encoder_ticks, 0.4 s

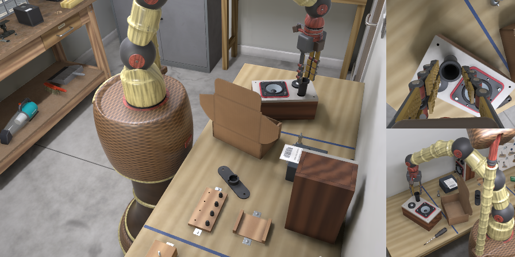R joints -28 20 25 83 0 52 63, 579 292 191, 0 -1 -100, -57 -82 1, 40. Torso joints 286. Base. Camera 692 -876 935, -35 66 -66, 91 41 -7
1728,2280,2331,2990,2044,2641,2766,40,286,0,0,2048

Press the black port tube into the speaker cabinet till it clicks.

1728,2286,2338,2992,2044,2625,2767,1,286,0,0,2048
